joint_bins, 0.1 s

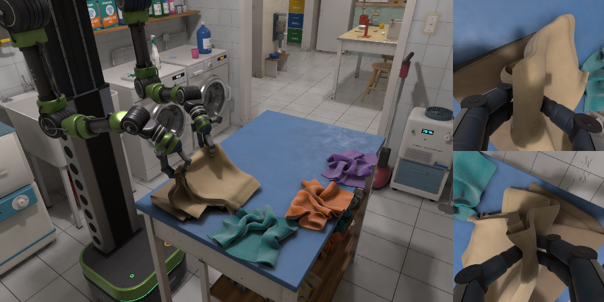R joints -14 -4 109 13 -50 160, 540 -84 1000, 27 7 -96, -83 -49 -27, 3, tips 0 -11 142, 12 9 144, -12 10 144. L joints -15 -4 109 10 -49 163, 543 81 999, 28 -6 -96, 84 -46 27, 2, tips 0 11 142, 12 -9 144, -12 -9 144. Torso joints 780. Base. Camera 1229 -746 1638, -51 70 -51, 82 58 -3

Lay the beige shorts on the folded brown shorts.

127 121 128 129 139 126 0 128 128 128 128 128 128 128 128 128 126 122 128 128 138 128 0 128 128 128 128 128 128 128 128 128 128 128 128 128
